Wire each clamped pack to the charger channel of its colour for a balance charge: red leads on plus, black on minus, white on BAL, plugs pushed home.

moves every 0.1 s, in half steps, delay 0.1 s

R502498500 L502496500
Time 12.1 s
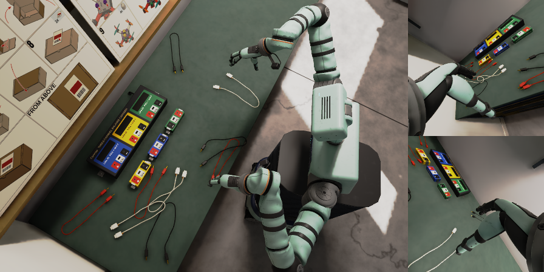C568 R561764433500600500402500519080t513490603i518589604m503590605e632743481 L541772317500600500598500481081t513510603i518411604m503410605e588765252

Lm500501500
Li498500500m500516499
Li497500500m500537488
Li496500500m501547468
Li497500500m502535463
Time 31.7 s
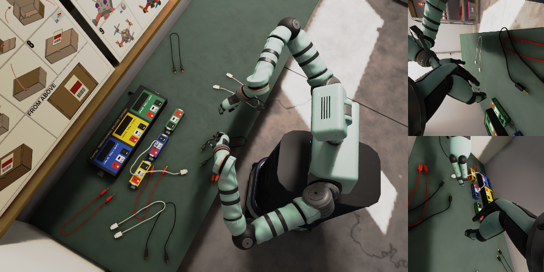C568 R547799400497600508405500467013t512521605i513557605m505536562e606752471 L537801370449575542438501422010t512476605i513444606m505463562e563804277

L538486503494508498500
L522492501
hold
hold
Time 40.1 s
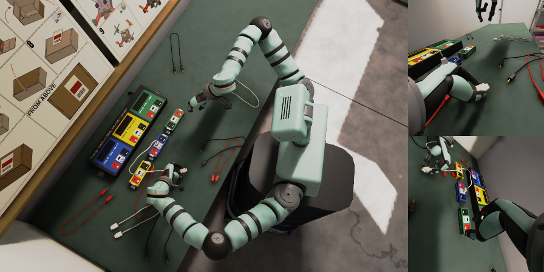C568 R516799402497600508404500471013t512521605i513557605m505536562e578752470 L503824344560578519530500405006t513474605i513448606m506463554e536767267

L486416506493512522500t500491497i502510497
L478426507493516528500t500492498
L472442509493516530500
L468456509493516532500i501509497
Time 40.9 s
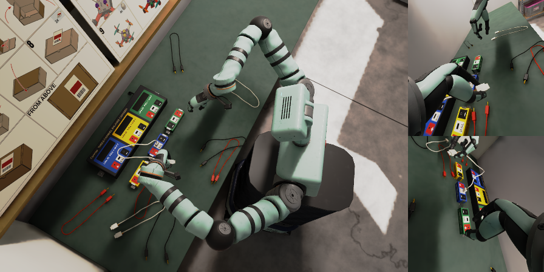C568 R517799402497600508404500471013t512521605i513557605m505536562e578752470 L489801347525597502509500400007t513474605i513448606m506462553e534757277

L458486509499516532500t500487496i502513496
L456488509499516532500t501486496i503515495
L456490509499516532500t501485495i503517494
L456492509501516532500t501483494i503519493
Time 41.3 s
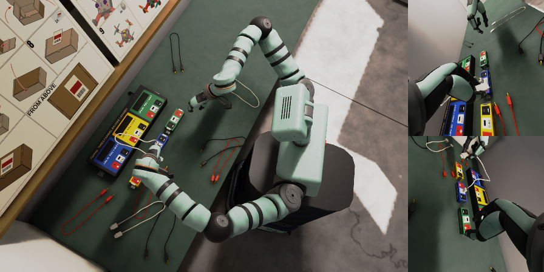C568 R517799402497600508404500471013t512521605i513557605m505536562e578752470 L479799348504600500498500400006t514473604i513448606m506462553e533756281

L454494509503516532500
L454496509503516532500
L454498507505514532500
L454500507507514532500
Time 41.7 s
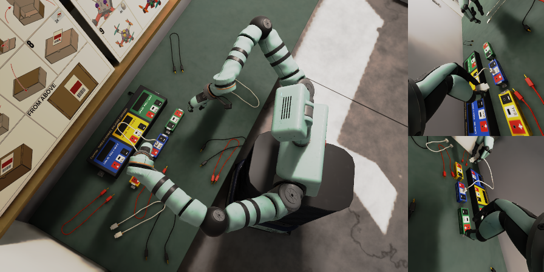C568 R517799402497600508404500471013t512521605i513557605m505536562e578752470 L466798351477597504483500401005t514473604i513448606m506462553e530759285

L456502507507516530500
L458502507507516530500
L458506507509516532500
L460510505509516530500
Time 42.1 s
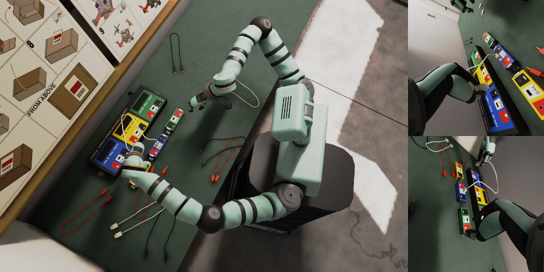C568 R517799402497600508404500471013t512521605i513557605m505536562e578752470 L455799353456589513471500404005t514473604i513448606m506462553e527764288

L462512503509514530500
L466516505511514530500t501486495i503516494
L470522503513516530500t500488496i502514495
L474528501513514526500t500490497i502513496
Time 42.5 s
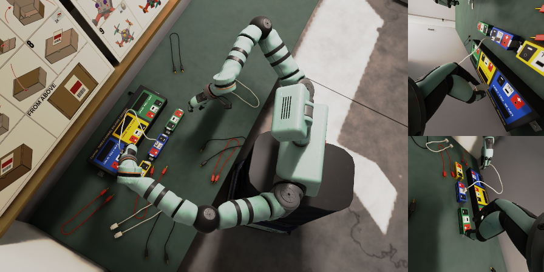C568 R517799402497600508404500471013t512521605i513557605m505536562e578752470 L445803354440575526460500408005t514473604i513448606m506462553e525773288

L482534502510510520500t500491497i502511496
L490538502506508514500t500492498i502510497
L498536502504504506500t500492498i502509497
L502526500i501509497
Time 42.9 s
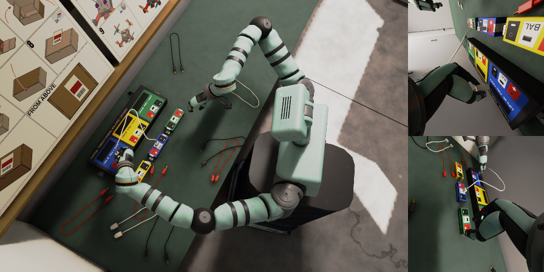C568 R516799402497600508404500471013t512521605i513557605m505536562e578752470 L441811355433565536453500412006t513474604i513448606m506462553e523781288

L504510500
L504502500
hold
hold
